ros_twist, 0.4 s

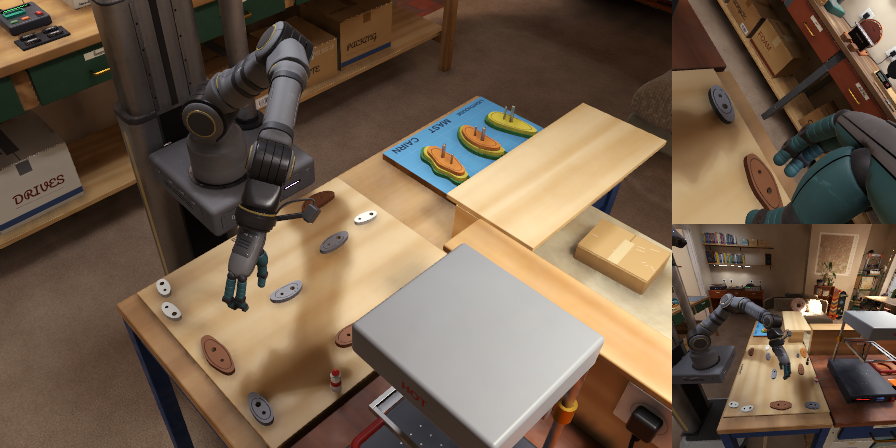R 515 -223 124, 0 1 -100, 33 -94 -1, 41, tips 13 13 104, 18 66 105, 4 66 105. Base. Camera 1124 -552 916, -56 47 -69, 66 75 -2

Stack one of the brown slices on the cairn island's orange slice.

twist: {linear: {x: -0.023, y: -0.132, z: -0.139}, angular: {x: 0.01, y: 0.01, z: -0.52}}
gripper: {position: 0.040}
thumb: {thumb_x: 0.000, thumb_y: 0.000, thumb_z: 0.000}
index: {index_x: 0.000, index_y: 0.000, index_z: 0.000}
middle: {middle_x: 0.000, middle_y: 0.000, middle_z: 0.000}
cmd_vel: {linear: {x: 0.000, y: 0.000}, angular: {z: 0.000}}
